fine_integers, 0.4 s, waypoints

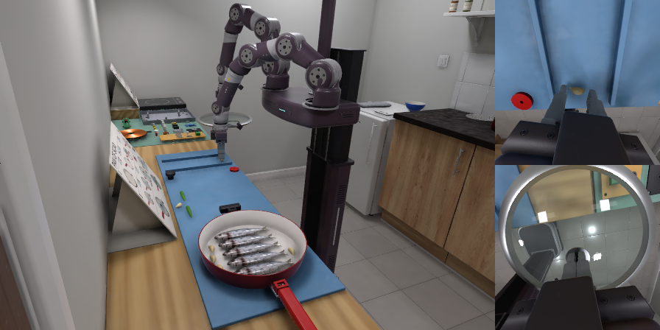R 216 -463 171, 0 0 -100, 0 -100 0, 5. L 327 -175 43, 0 1 -100, -24 -97 -1, 37. Base. Camera 731 1153 577, -35 -85 -39, -93 37 2
21645,-46309,17054,-31386,-14,4,525,32730,-17457,4322,-31136,3764,-27,3749,0,0,0

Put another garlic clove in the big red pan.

21594,-46193,17319,-31398,148,82,0,32643,-17359,4032,-31184,4044,-21,3749,1,-3,1
